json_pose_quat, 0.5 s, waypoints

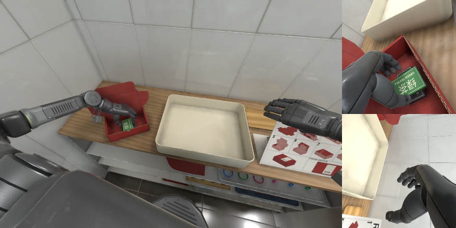R 459 -207 1092, 71 1 -70, 10 99 11, 71, tips 15 4 125, 21 89 125, 4 89 125, -12 90 122, -27 90 109. L 374 418 856, 0 0 -100, -68 73 0, 58, tips 15 -10 125, 21 -82 126, 4 -83 126, -13 -83 122, -28 -80 109. Base. Head 22 50. Camera 64 30 1449, 59 24 -77, 38 -93 0
{"right": {"position": [0.459, -0.207, 1.092], "rotation": [0.383, 0.066, 0.921, 0.031], "gripper": 0.071, "thumb": [0.015, 0.004, 0.125], "index": [0.021, 0.089, 0.125], "middle": [0.004, 0.089, 0.125], "ring": [-0.012, 0.090, 0.122], "little": [-0.027, 0.090, 0.109]}, "left": {"position": [0.374, 0.418, 0.856], "rotation": [0.000, 0.364, -0.931, -0.002], "gripper": 0.058, "thumb": [0.015, -0.010, 0.125], "index": [0.021, -0.082, 0.126], "middle": [0.004, -0.083, 0.126], "ring": [-0.013, -0.083, 0.122], "little": [-0.028, -0.080, 0.109]}, "base": [0.000, 0.000, 0.000], "head": [0.385, 0.874]}

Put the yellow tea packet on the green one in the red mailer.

{"right": {"position": [0.459, -0.208, 1.091], "index": [0.021, 0.090, 0.125], "middle": [0.004, 0.090, 0.125], "little": [-0.028, 0.091, 0.109]}, "left": {"position": [0.350, 0.369, 0.924], "rotation": [-0.011, 0.364, -0.931, -0.005], "gripper": 0.068, "thumb": [0.015, -0.005, 0.125], "index": [0.021, -0.088, 0.125], "middle": [0.004, -0.088, 0.126], "ring": [-0.013, -0.089, 0.122], "little": [-0.028, -0.091, 0.109]}, "head": [0.387, 0.874]}
